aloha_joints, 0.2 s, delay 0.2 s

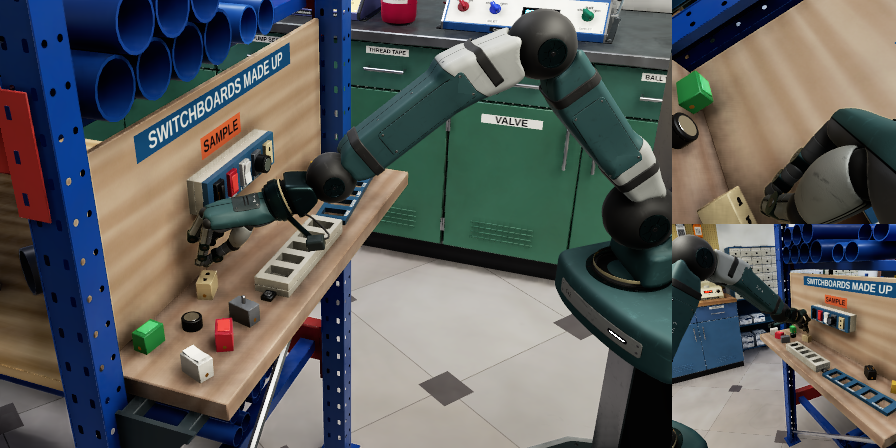R joints 14 28 100 -16 -16, 739 -159 922, 47 -29 -84, 88 2 48, 0, tips 15 38 124, 18 49 125, 6 43 69. Torso joints 470. Base. Camera 910 936 1551, -30 -83 -47, -94 34 -1
[0.238, 0.491, 1.746, -0.279, -0.283, 0.00, 0.015, 0.038, 0.124, 0.018, 0.049, 0.125, 0.006, 0.043, 0.069, 0.470, 0.000, 0.000, 0.000]

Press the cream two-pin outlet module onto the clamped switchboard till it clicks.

[0.244, 0.528, 1.795, -0.468, -0.251, 0.00, 0.015, 0.042, 0.123, 0.018, 0.050, 0.125, 0.006, 0.043, 0.069, 0.470, 0.000, 0.000, 0.000]
